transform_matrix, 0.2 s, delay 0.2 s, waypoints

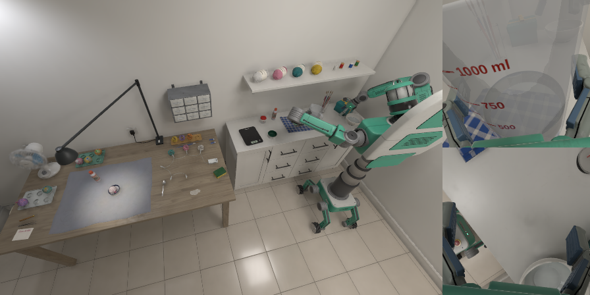R 529 -39 154, 20 37 -91, 77 -63 -9, 116. L 520 227 156, 42 -90 -7, -91 -42 0, 109. Base. Camera -749 1214 1316, 64 -6 -76, -11 -99 -1
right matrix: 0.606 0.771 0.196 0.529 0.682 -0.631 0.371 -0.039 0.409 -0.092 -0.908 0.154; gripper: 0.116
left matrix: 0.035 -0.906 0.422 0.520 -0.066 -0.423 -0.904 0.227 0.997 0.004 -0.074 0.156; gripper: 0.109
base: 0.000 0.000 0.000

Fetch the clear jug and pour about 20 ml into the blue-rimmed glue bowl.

right matrix: 0.611 0.767 0.198 0.527 0.681 -0.636 0.363 -0.039 0.404 -0.087 -0.911 0.154
left matrix: 0.028 -0.907 0.419 0.519 -0.069 -0.420 -0.905 0.226 0.997 -0.003 -0.075 0.158; gripper: 0.090
base: -0.022 0.036 0.006
